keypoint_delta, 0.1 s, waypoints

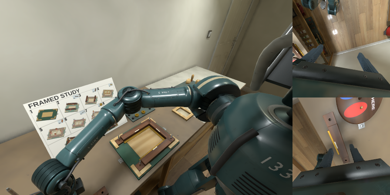R -202 555 153, 1 100 2, -59 -1 81, 52. L 81 375 -146, 0 100 0, 20 0 -98, 110. Base. Camera 1432, 4 57 82, 100 -6 0

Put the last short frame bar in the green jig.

R492506492502500503492500495 L500500500500500500500500500 B500500500
